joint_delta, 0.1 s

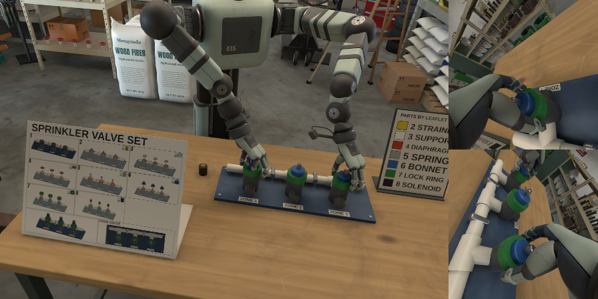R joints 112 23 37 112 19 23 -44, 492 -88 93, -1 -2 -100, 86 50 -2, 67, tips 13 -1 105, 20 78 105, 5 79 105, -8 34 54. L joints 99 21 55 81 45 21 -22, 621 150 94, 1 -2 -100, -99 -15 -1, 64, tips 13 -1 105, 20 -78 105, 5 -78 106, -8 -34 56. Torso joints 800. Base. Camera 1171 -449 707, -76 30 -58, 33 94 4

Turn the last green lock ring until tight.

R502525448430355284211499t500500500i500500500m500499500r500500502 L479442532442624516658491t500496500i500504500m500505500r500500500 B500500500
